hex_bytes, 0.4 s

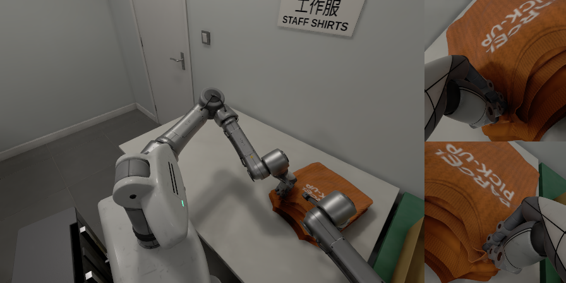R 389 731 382, -15 98 -9, 84 17 52, 0, tips 19 51 131, 27 55 136, 6 43 131, -11 51 131. L 285 741 550, -15 98 -9, -84 -17 -51, 0, tips 19 -52 132, 27 -57 137, 6 -43 131, -11 -51 132. Base. Camera 792, -1 63 78, 100 2 0

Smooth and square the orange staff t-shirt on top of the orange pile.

7F97C481D800800800FFF8008008008008008008008008008008008007FE828812800800800FF4800800800800800800800800800800800800800800800
